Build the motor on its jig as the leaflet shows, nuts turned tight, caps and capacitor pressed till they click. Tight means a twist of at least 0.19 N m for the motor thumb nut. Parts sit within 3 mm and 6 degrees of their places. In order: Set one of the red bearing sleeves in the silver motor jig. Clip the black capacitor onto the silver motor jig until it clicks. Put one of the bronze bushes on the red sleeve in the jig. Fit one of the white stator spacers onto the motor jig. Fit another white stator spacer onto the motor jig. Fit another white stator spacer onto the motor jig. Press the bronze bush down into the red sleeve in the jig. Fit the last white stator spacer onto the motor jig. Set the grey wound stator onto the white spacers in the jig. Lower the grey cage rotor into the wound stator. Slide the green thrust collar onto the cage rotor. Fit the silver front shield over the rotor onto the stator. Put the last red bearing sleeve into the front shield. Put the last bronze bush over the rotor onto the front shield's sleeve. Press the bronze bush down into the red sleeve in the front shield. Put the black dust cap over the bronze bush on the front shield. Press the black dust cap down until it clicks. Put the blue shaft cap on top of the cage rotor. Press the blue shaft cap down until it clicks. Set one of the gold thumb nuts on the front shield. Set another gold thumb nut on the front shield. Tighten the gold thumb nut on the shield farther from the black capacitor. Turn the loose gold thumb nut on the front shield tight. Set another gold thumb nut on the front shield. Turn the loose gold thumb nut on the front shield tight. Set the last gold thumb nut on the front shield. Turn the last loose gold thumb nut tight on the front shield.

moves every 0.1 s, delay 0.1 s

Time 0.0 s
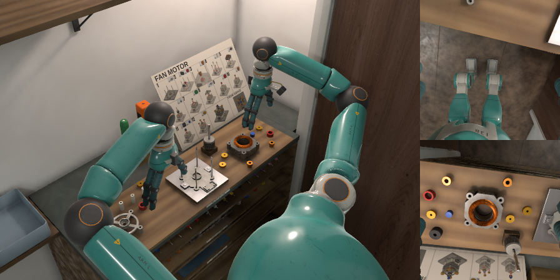C540 R536706531500600500444500417126t500425646i512574647m488574647e600677504 L467706449500600500556500583126t500575645i512426647m488426647e438661381

hold
L500501503500508500500
L501501507500520500500
L502502512500532500500
L502502515500542500500
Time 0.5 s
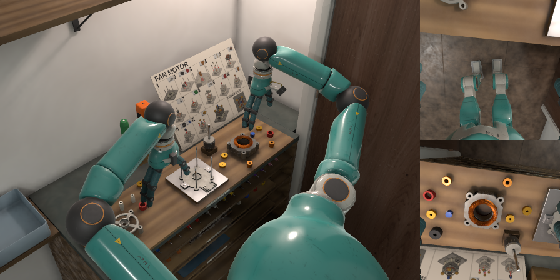C540 R536706531500600500444500417126t500425646i512574647m488574647e600677504 L467706451500600500571500570126t500575645i512426647m488426647e438662382

L502503516500546500500
L503502517500547500500
L502502516500547500500
L502503516500547500500
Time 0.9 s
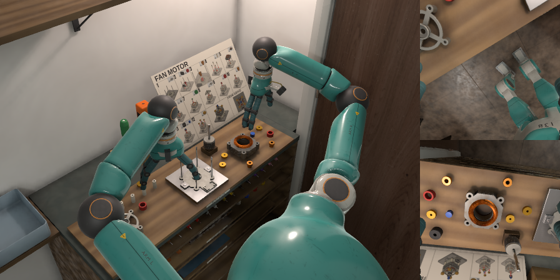C540 R536706531500600500444500417126t500425646i512574647m488574647e600677504 L468707458500600500599500510126t500575645i512426647m488426647e441667389

L502503516500548500500e511504513
L503503517501548500500e513496511
L503502516501546500500e512497509
L502502515500544500500
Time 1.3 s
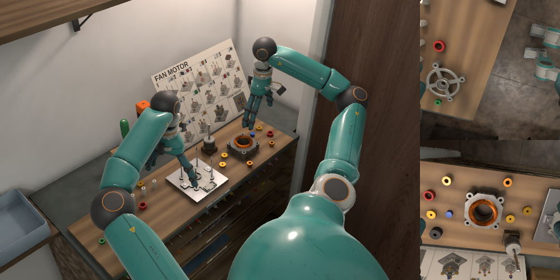C540 R536706531500600500444500417126t500425646i512574647m488574647e600677504 L469708466500600500578500437126t500575645i512426647m488426647e447668396

L501502513500537500500
L501502510500528500500
L501501506500517500500
L501500502500507500500
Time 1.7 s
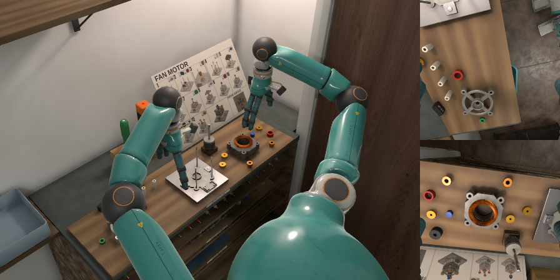C540 R536706531500600500444500417126t500425646i512574647m488574647e600677504 L470709470500600500546500411126t500575645i512426647m488426647e450670400

L500500500
hold
hold
hold
R499501499500499501500
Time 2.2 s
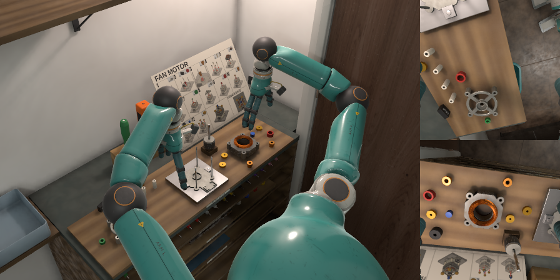C540 R536706531500600500444500417126t500425646i512574647m488574647e600677504 L470709470500600500543500410126t500575645i512426647m488426647e451670400

R496502498499498502500
R494502496498498503500
R491503494497497504500
R490504492496495506500
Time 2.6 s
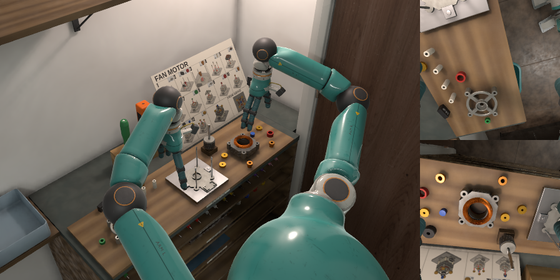C540 R533707530496600498446496416126t500425646i512574647m488574647e600677504 L470709470500600500543500410126t500575645i512426647m488426647e451670400

R487505491495494508500
R485505489495494509500
R483505486494494510500
R481505484493493512500
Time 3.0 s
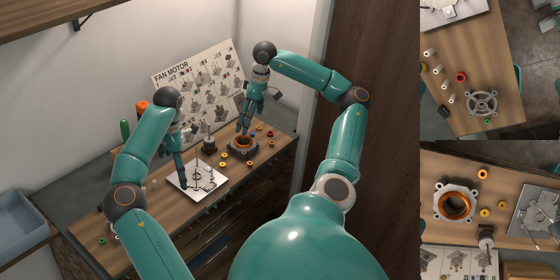C540 R528709525486599490454485412126t500425646i512574647m488574647e601677504 L470709470500600500544500410126t500575645i512426647m488426647e451670400

R478504483492493513500
R477502481491493515500e503506501
R475501479490493516500e504508501
R474498478490494518500
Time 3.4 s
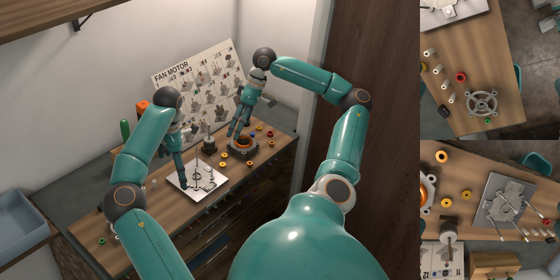C540 R518710517468592476469466411126t500425646i512574647m488574647e602678504 L470709470500600500544500410126t500575645i512426647m488426647e451670400

R473496477489496519500
R473493477487497520500
R472489479487498521500e505509500
R472486482486500522500e505512501
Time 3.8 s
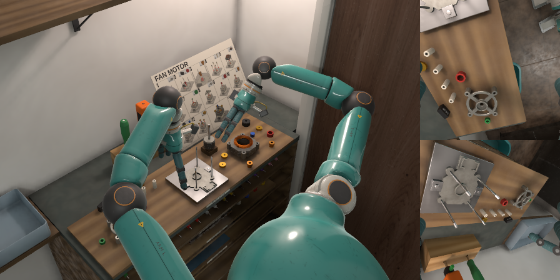C540 R504707506444571457489442419126t500425646i512574647m488574647e605682504 L470709470500600500544500410126t500575645i512426647m488426647e451670400

R472483485485503523500e506511500
R473481490484506523500e506510500
R474482495484509521500e504512501 L500500500
R475481502483511520500e504513501
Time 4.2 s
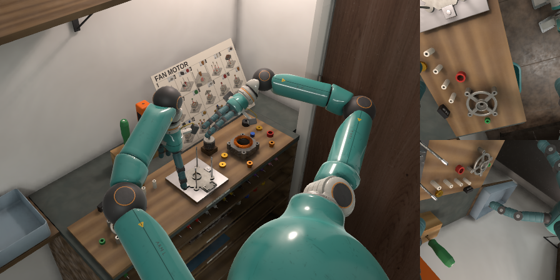C540 R493699501425543450504426432126t500425646i512574647m488574647e606685504 L470709470500600500544500410126t500575645i512426647m488426647e451670400

R477484509482514519500e504514501
R478488517482517517500e504514501
R480495523481520513500e501514502
R482504528480522508500
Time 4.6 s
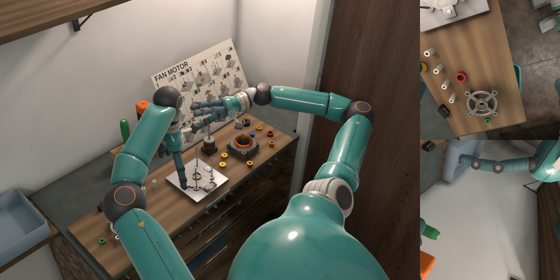C540 R483692506408509462512413452126t500425646i512574647m488574647e607691505 L470709470500600500544500410126t500575645i512426647m488426647e451670400

R485513532478523504500
R488520533475523500500
R492521530470521498500
R496517526465519497500
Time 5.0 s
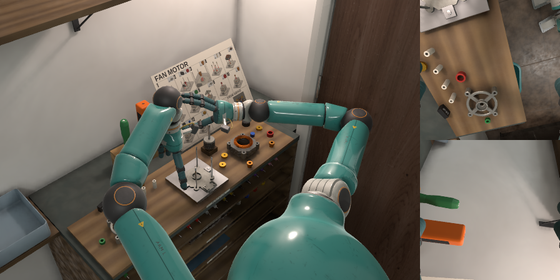C540 R476698520400497493504402482126t500425646i512574647m488574647e607698506 L470709470500600500544500410126t500575645i512426647m488426647e451670400

R499512521460516497500
R502508515457513497500e501505501
R503508510456512498500e501508500
R502512504455510496500e498510501
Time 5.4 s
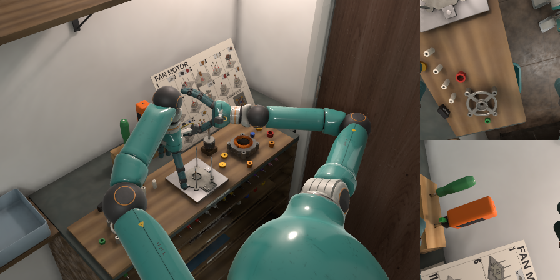C540 R476703529401504515502407537126t500425646i512574647m488574647e607702506 L470709470500600500543500410126t500575645i512426647m488426647e451670400

R499516499464508491500e492509504
R494517495481503485500e487505507 Le500502501
R492517493497498482500e482501509 Le500501502
R492513492508494481500e480497509
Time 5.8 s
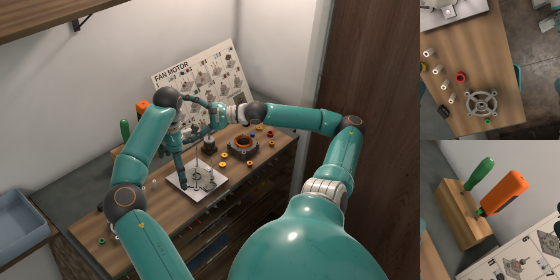C540 R475711528406530518492431572126t500425646i512574647m488574647e603706508 L470708470500600500544500410126t500575645i512426647m488426647e451670401

R494513491512492480500e481495509 Le500497499
R497509489512489480500e480492508
R500506486512487481500e481491507
R503507484511485481500e483490506
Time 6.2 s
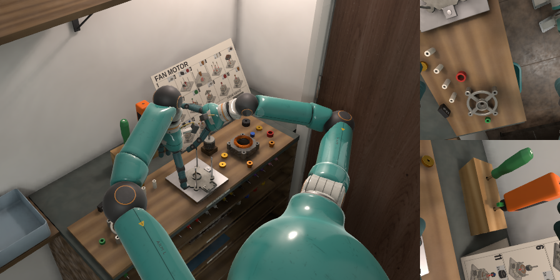C540 R474716523416554512461426555126t500425646i512574647m488574647e595703512 L470709470500600500544500410126t500575645i512426647m488426647e451670400

R506504484511483482500e485489505
R509500483510481482500e485488505
R511500482510480482500e485489505
R513498484511479484500e487487503 Le500500500
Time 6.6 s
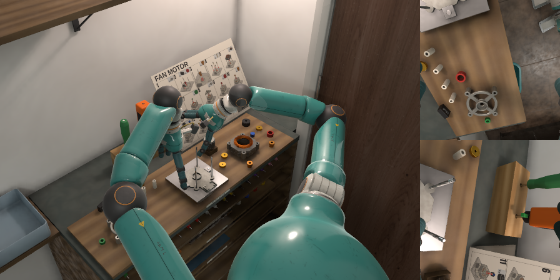C540 R477717516430571503434433533126t500425646i512574647m488574647e590700513 L470709470500600500544500410126t500575645i512426647m488426647e451669400

R515498487512478485500e490486502 Le500501500
R516500492512478486500e490486501
R515498498513478487500e491487501
R515499502514477488500e494487500
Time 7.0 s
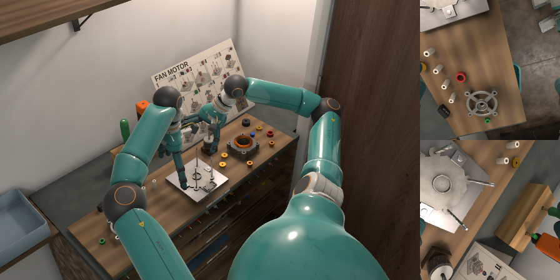C540 R485717512449586497414449493126t500425646i512574647m488574647e584692514 L470709470500600500544500410126t500575645i512426647m488426647e451669400

R515499503513477488500e495488500
R516498505512478489500e495487499
R517496505511479490500e498487498
R518497505509480490500e499489498
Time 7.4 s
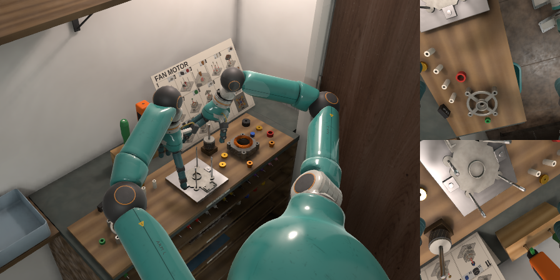C540 R491717513463593499415465461126t500425646i512574647m488574647e583688514 L470709470500600500544500410126t500575645i512426647m488426647e451669400

R517495505508481490500e500489498
R517495505507482490500e499489498
R517495505505482491500e500491498
R517494505504483492500e501492498
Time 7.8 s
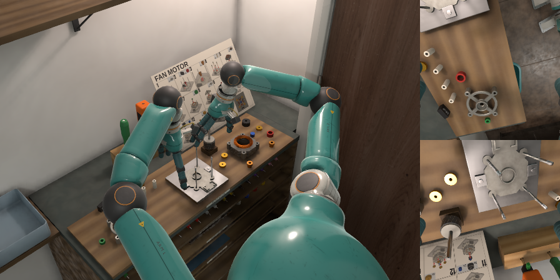C540 R500714516478598501428484432126t500425646i512574647m488574647e583682513 L470709470500600500544500410126t500575645i512426647m488426647e451670400

R517494504503485492500e501493498
R516494503503486493500e501494498
R515495503502486493500e501494498
R514495503501487494500e501494498
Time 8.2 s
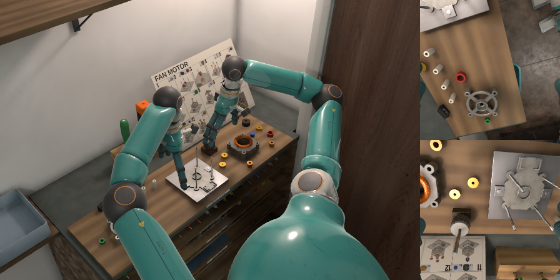C540 R506712517487599502441494419126t500425646i512574647m488574647e584680512 L470709470500600500544500410126t500575645i512426647m488426647e451670400

R513495502501489495500e502495498
R512495502501490495500e502495498
R511495502500491496500
R509496502500492496500
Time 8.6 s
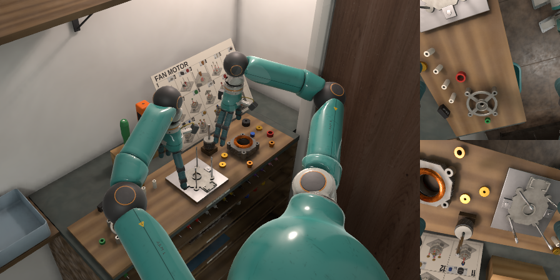C540 R512710518495600501455499410126t500425646i512574647m488574647e585677511 L470709470500600500544500410126t500575645i512426647m488426647e451670400

R508498501500494497500
R506498500500495497500
R505498500499496498500
R504498501499496498500
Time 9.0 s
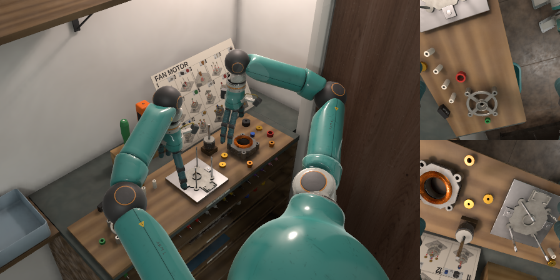C540 R515709519499600501464500407126t500425646i512574647m488574647e585677511 L470709470500600500544500410126t500575645i512426647m488426647e451670400

hold
hold
hold
B502500495
B506499483
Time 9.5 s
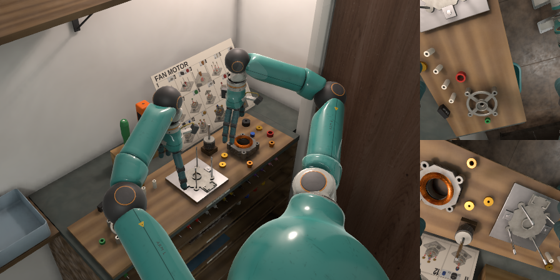C540 R516709519500600500466500406126t500425646i512574647m488574647e585677511 L470709470500600500543500410126t500575645i512426647m488426647e451670401

B511499466
B516498450
B519497439
B521496433
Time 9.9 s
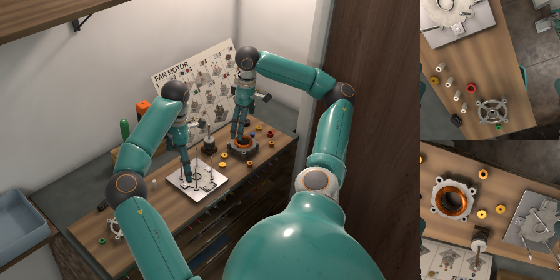C540 R529709525500600500456500410126t500425646i512574647m488574647e599677509 L477709482500600500533500406126t500575645i512426647m488426647e451670418

B522497432
B521497436
B517497445
B513498459
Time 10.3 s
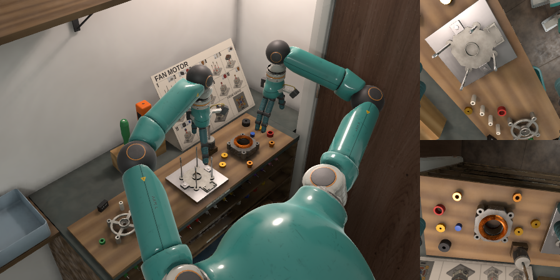C540 R549709532500600500441500420126t500425646i512574647m488574647e613677505 L491709499500600500516500401126t500575645i512426647m488426647e453670437

B508499475
hold
hold
hold
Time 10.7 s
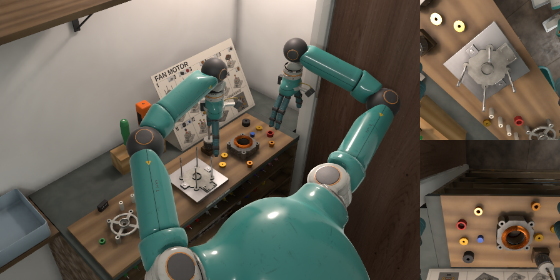C540 R560709534500600500434500425126t500425646i512574647m488574647e621677502 L499709506500600500508500400126t500575645i512426647m488426647e456670448

hold
R500500500
hold
hold
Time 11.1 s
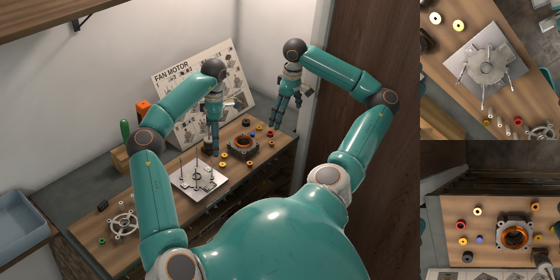C540 R560709534500600500434500425126t500425646i512574647m488574647e621677502 L499709505500600500508500400126t500575645i512426647m488426647e456670447

R500502502500501500500t500501500i500499500m500499500 L494502498500498500500t500498500i500502500m500502500
R499506505t500510500i500490500m500490500 L487505496500496500500t500490500i500510500m500510500
R498509507500502500500t500512500i500488500m500488500 L479508494500494500500t500488500i500512500m500512500
R498509509500503500500t500511500i500489500m500489500 L475510492500493500500t500489500i500511500m500511500
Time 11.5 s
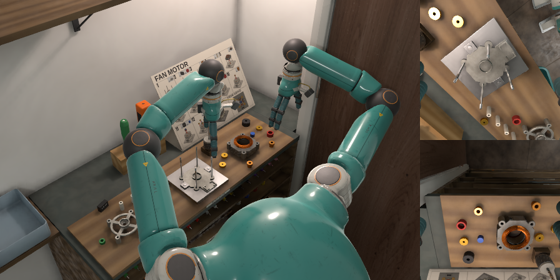C540 R560710535500600500433500425126t500428646i512571647m488571647e621677502 L496710505500600500511500401126t500572646i512429647m488429647e453670447

R498511510500503500500t500508499i500490499m500490499 L472511491500492501500t500492500i500511500m500511500
R498513511500503500500t500506500i500489500m500489500 L471511491500491501500t500494500i500511500m500511500
R498514513500504501500t500506500i500489500m500489500 L471511491500491500500t500494500i500511500m500511500
R498514513500504501500t500506500i500488500m500488500 L471511491500491500500t500494500i500511500m500511500
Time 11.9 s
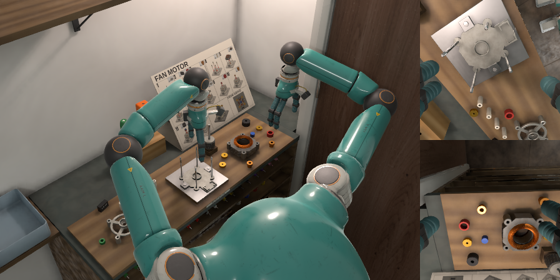C540 R559715540500600499430499429096t500441646i512554647m488554647e619679503 L483715501499600500524500403096t500559646i512446647m488446647e438673441

R498515513500504500500t500507500i500489500m500489500 L471511491500492500500t500493500i500511500m500511500
R498515513500504500500t500508500i500489500m500489500 L470511491500492501500t500493500i500511500m500511500
R498515513500504500500t500508500i500488500m500488500 L471511491500491501500t500492500i500511500m500511500
R498514513500504500500t500509500i500488500m500488500 L471511491501491500500t500491500i500512500m500512500
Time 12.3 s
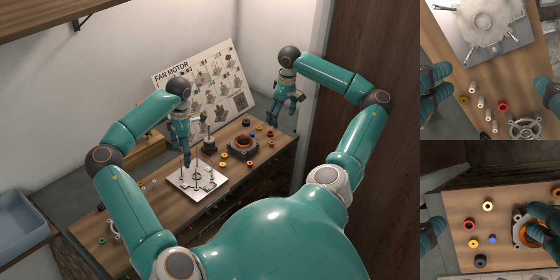C540 R558721545499600499426499433078t500448646i512543647m488543647e618680505 L472719497499600500534501406078t500552646i512457647m488457647e431675437

R498514512500503500500t500509500i500488500m500488500 L471511491501491500500t500491500i500512500m500512500
R498514513500504501500t500509500i500488500m500488500 L470512490500491500500t500491500i500512500m500512500
R498514513500504501500t500510500i500495500m500495500 L471512491500492500500t500491500i500512500m500512500e482503483
R497515513500504500500t500512500i500495500m500495500 L471511491500492501500t500489500i500506500m500506500
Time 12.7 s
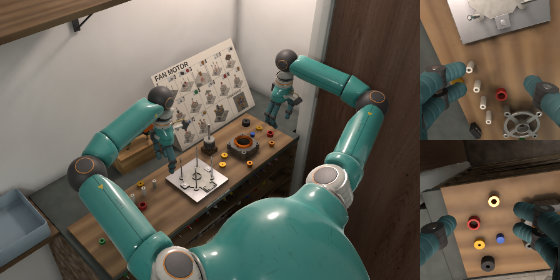C540 R557727550499600499422498437054t500459646i512529647m488529647e616682507 L459724493499600501547502412054t500542646i512470647m488470647e421678430

R497515512501503500500t500512500 L471510491500491501500t500488500i500505500m500505500
R498514513501504500500t500503499i500495499m500495499 L471511491500491500500t500487500
R498514513500504500500t500513496i500488497m500488497 L471512490500491500500t500496499i500505499m500505499
R498514513500504500500t500504499i500498499m500498499 L471511491501492500500t500486495i500512496m500512496
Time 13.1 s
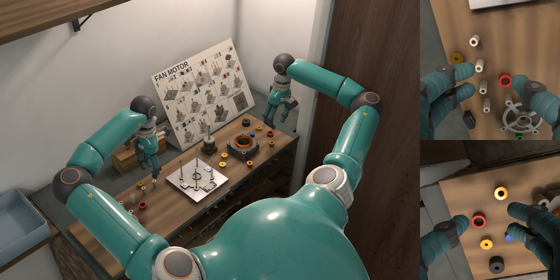C540 R556734556498600499418498442036t500470645i512523646m488523646e612686510 L445729489498600501559502419031t500527646i512478647m488478647e412681421

R498514513500503501500t500513497i500493498m500493498e494503504 L471511491501492501500t500495499i500503499m500503499
R498514513500503501500t500498502i500506502m500506502e493501504 L471511491500491501500t500488497i500506498m500506498
R498513512500504500500e492503505 L471512491500491500500t500503502i500494502m500494502
R498513510500504500500 L470512491500491500500
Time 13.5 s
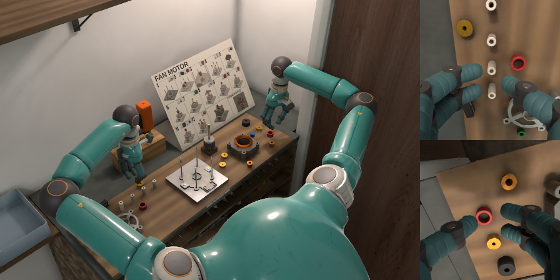C540 R555740562498600498416497446024t500478644i512520646m488520646e609687512 L433734485497600502569503428015t500517643i512485645m488485645e407683414

R498511509500503500500i500503500m500503500 L470511491500491500500t500505502
R499510508500502500500 L471511491500491500500
R499508508500502500500 L472511491501492501500
R499507507 L473510491501492501500
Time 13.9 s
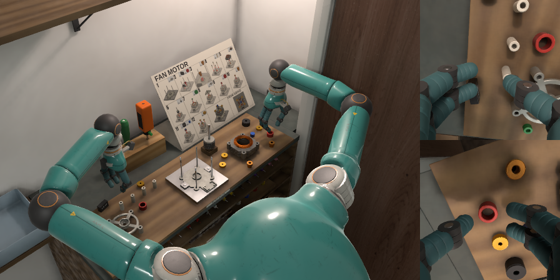C540 R554745566498600498413497450032t500475646i512524647m488524647e607690513 L420739481497600502578503438025t500522645i512480647m488480647e403686407

R499505504501501500500 L477509492500493500500
R500504503501501500500 L480507494500494500500
R500502502500501500500 L485506495501496500500
L490504497501497500500
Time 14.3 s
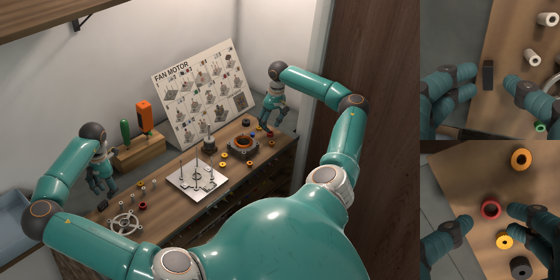C540 R554747568498600499413497452033t500475646i512524646m488524646e606691514 L411743478497600502584504445025t500522645i512480647m488480647e401687402

L495502498
hold
L500500500
hold
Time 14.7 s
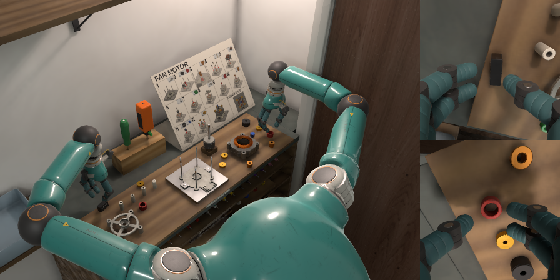C540 R554747568498600499412497452033t500475646i512524646m488524646e606691514 L409744477497600503585504447025t500522645i512480647m488480647e401688401

hold
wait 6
R501506499 L501504498
R501513498 L501508497499499501500
R500514498 L501510496
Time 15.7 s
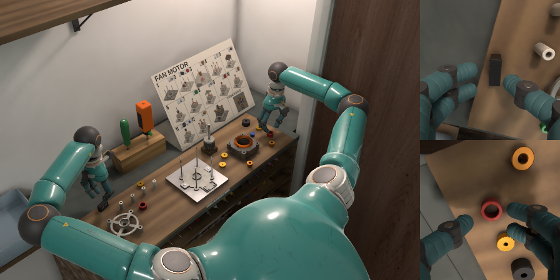C540 R554748568498600499412497452033t500475646i512524646m488524646e606691514 L409745477497600502585504447025t500522645i512480647m488480647e401688401

R500512499t500505500i500496500m500496500 L502510496500499500500
R500509500i500495500m500495500 L501512497
R500505500t500505500 L500513499t500496500i500504500m500504500
R500503500t500505500i500495500m500495500 L500510500t500495500i500505500m500505500
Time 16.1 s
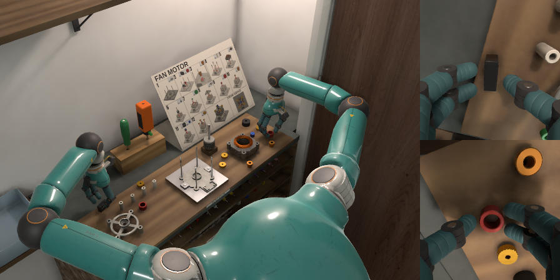C540 R554753567498600499412497452024t500479646i512520646m488520646e606693514 L409750475496600502585504448024t500521645i512480647m488480647e400690400

R500502500t500505500i500495500m500495500 L500507500i500505500m500505500
Rt500505500i500495500m500495500 Lt500495500i500505500m500505500
Rt500500499i500495500m500501500 L500502500t500495500i500505500m500505500
Rt500504498i500498499m500497499 Lt500495500i500505500m500505500
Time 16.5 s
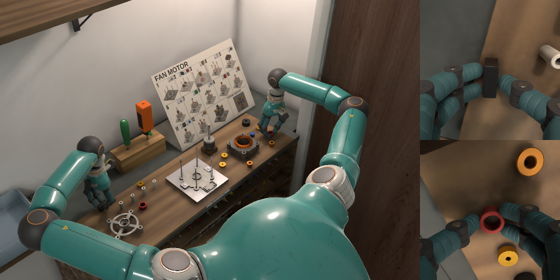C540 R554753567498600499412497452019t500481646i512517647m488518647e606693514 L409752475496600502585504448013t500515645i512486647m488486647e400691400

Rt500508497i500496498m500494498 Lt500501500i500502500m500502500
Lt500488495i500510496m500510496
Lt500475486i500520490m500520490
Lt500466478i500527485m500527485
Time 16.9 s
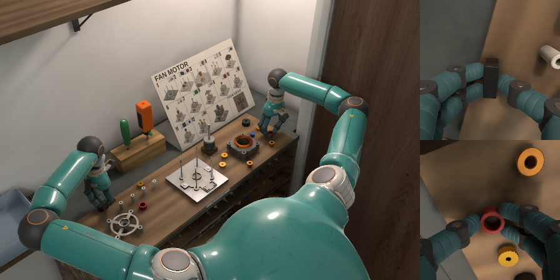C540 R554754567498600499412497452018t500483645i512517646m488518647e606693514 L409752475496600502585504448010t500514645i512488647m488488647e400691400

Li500526486m500526486
Li500526486m500526486
Lt500468480
R499498500
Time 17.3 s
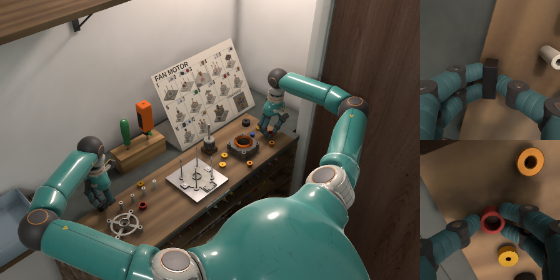C540 R554754567498600499412497452018t500483645i512517646m488518647e606693514 L409752475496600502585504448007t500512644i512488646m488488646e400691400

R496489497500502500500
R491478492500505500500
R480472482500511500500
R470472473500516500500
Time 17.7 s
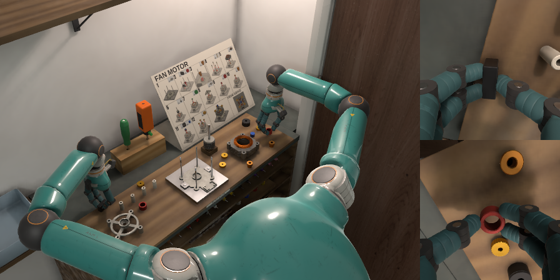C540 R550746563497600499409497459018t500483645i512517646m488518647e606690514 L409752475496600502585504448007t500512644i512488646m488488646e400691401

R464474468500519500500
R463477467500520500500e487492504
R461480466500521500500e483491505
R461482466500521500500 Le501495501
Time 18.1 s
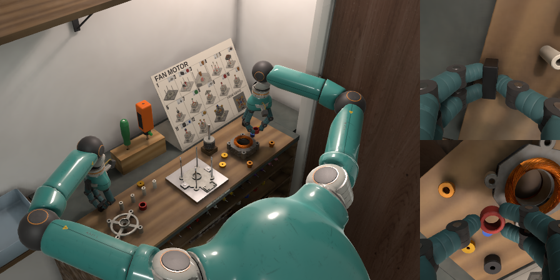C540 R534736549497600500401497487018t500483645i512517646m488518647e601687515 L409752475496600502585504448007t500512644i512488646m488488646e400691401

R462484466499521499500
R461484465499522500500
R460487465500522500500
R459487465500522500500
